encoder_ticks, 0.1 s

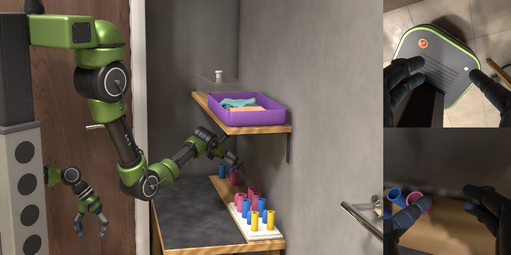R joints 2 16 93 23 -52 92, 745 -258 858, 69 -37 -63, -48 -88 0, 39, tips 0 -28 145, 12 27 146, -12 27 147. L joints -34 -32 117 23 -52 142, 258 60 645, 0 0 -100, 45 -89 0, 56, tips 0 37 145, 12 -36 147, -12 -36 146. Torso joints 528. Base. Camera -873 -1267 1480, 77 59 -24, 61 -80 0
2071,2233,3107,2315,1459,3096,39,0,-28,145,12,27,146,-12,27,147,1660,1688,3384,2312,1459,3664,56,0,37,145,12,-36,147,-12,-36,146,528,0,0,2048

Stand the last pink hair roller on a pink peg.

2074,2279,3013,2442,1468,2930,38,0,-28,145,12,27,146,-12,27,147,1660,1688,3384,2312,1459,3664,56,0,37,145,12,-36,147,-12,-36,146,528,0,0,2048
